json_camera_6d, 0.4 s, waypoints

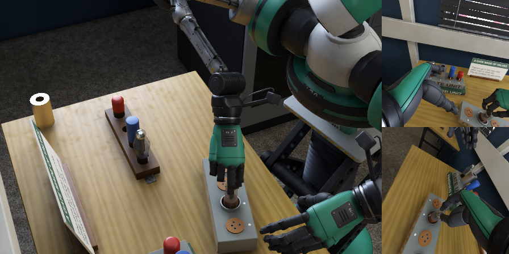R 95 120 1239, 0 73 68, 2 68 -73, 11, tips 14 38 124, 24 58 126, 7 70 131, -10 40 66, -21 39 60. L 177 166 1015, -58 18 80, 68 -43 59, 96, tips 15 12 123, 21 -106 124, 4 -106 125, -13 -107 122, -28 -104 102. Base. Camera 1080, 0 -72 -69
{"right": {"position": [0.095, 0.120, 1.239], "rotation": [1.000, -0.009, 0.013, 0.015, 0.679, -0.734], "gripper": 0.011, "thumb": [0.014, 0.038, 0.124], "index": [0.024, 0.058, 0.126], "middle": [0.007, 0.070, 0.131], "ring": [-0.010, 0.040, 0.066], "little": [-0.021, 0.039, 0.060]}, "left": {"position": [0.177, 0.166, 1.015], "rotation": [-0.449, -0.885, -0.125, 0.681, -0.430, 0.593], "gripper": 0.096, "thumb": [0.015, 0.012, 0.123], "index": [0.021, -0.106, 0.124], "middle": [0.004, -0.106, 0.125], "ring": [-0.013, -0.107, 0.122], "little": [-0.028, -0.104, 0.102]}, "base": [0.000, 0.000, 0.000]}

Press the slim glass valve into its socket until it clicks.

{"right": {"position": [0.094, 0.119, 1.238], "rotation": [1.000, -0.013, 0.009, 0.015, 0.689, -0.725], "gripper": 0.035, "thumb": [0.016, 0.018, 0.123], "index": [0.024, 0.075, 0.124], "middle": [0.006, 0.072, 0.125], "ring": [-0.010, 0.041, 0.066], "little": [-0.021, 0.039, 0.059]}, "left": {"position": [0.176, 0.167, 1.014], "rotation": [-0.450, -0.884, -0.126, 0.681, -0.431, 0.592], "gripper": 0.096, "thumb": [0.015, 0.012, 0.123], "index": [0.021, -0.106, 0.124], "middle": [0.004, -0.106, 0.125], "ring": [-0.013, -0.107, 0.122], "little": [-0.028, -0.104, 0.102]}, "base": [0.000, 0.000, 0.000]}
